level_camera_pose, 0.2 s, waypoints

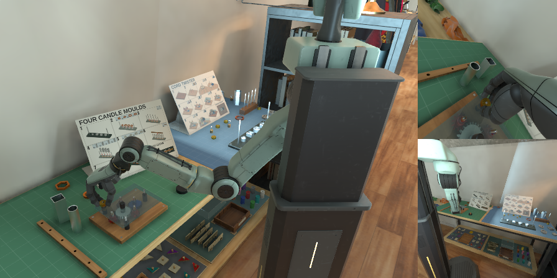R -365 745 879, -1 100 -1, -97 -1 23, 16, tips 18 38 148, 31 73 150, 7 73 149, -14 51 67. Base. Camera 821, 1 47 88, 100 -3 0
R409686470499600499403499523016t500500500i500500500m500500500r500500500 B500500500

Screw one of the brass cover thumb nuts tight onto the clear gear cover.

R409686470500600501415499552002t505530488i497485494m500486494
